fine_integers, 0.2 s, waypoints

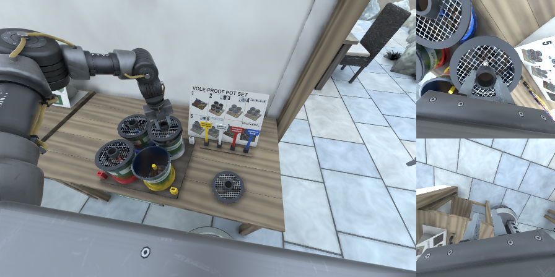R 411 -579 341, 0 0 -100, -91 -42 0, 26. L 566 284 222, 0 0 -100, 55 -83 0, 40. Base. Camera 124 10 751, 60 9 -80, 14 -99 0
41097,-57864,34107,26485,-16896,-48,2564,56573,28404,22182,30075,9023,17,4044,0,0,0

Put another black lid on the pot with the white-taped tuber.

41098,-57840,34117,26484,-16893,-48,2564,56745,28473,21298,30054,9036,30,2787,-2,-1,8
